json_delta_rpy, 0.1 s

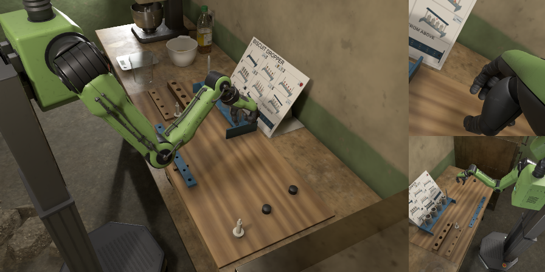R 559 -261 199, 2 0 -100, 93 -38 2, 34, tips 15 23 124, 24 72 125, 7 71 125, -10 40 66. Base. Camera -129 -925 969, 45 59 -66, 80 -61 0

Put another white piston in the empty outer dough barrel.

{"arm": {"position": {"x": -12.4, "y": -18.2, "z": -10.7}, "rotation": {"roll": -0.1, "pitch": 0.2, "yaw": -4.1}}}
